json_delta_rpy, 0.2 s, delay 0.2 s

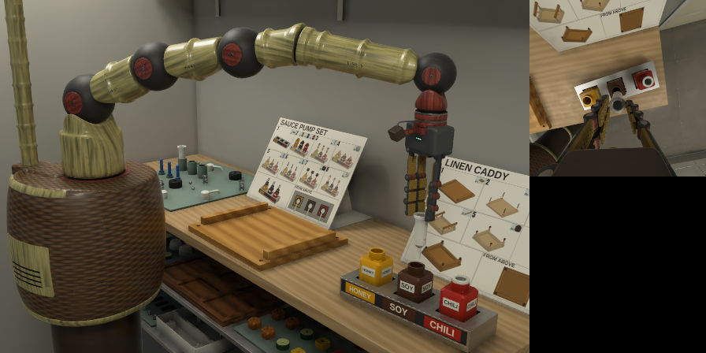R 205 -830 248, 0 1 -100, -48 -88 -1, 33. Base. Camera -969 -1260 664, 78 56 -28, 58 -82 0

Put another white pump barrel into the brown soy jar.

{"arm": {"position": {"x": 0.6, "y": 1.0, "z": -7.8}, "grip": 0.21}}
